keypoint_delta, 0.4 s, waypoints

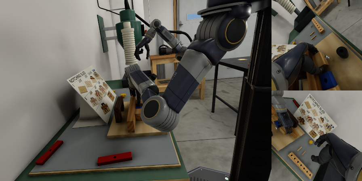R 40 121 1011, 0 100 -1, -96 0 -28, 42, tips 15 18 124, 23 75 125, 6 75 125, -10 40 66, -22 39 60. L -15 345 775, -3 100 1, -4 1 -100, 52, tips 15 -11 125, 24 -79 125, 6 -78 126, -10 -43 56, -22 -42 51. Base. Camera 417, -4 33 94, 99 11 0

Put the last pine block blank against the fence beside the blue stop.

R500500500504500501496500499t500500500m500500500r500500500l500500500 L500500500500500492500500507t500504500i500495500m500495500r500500500l500500500
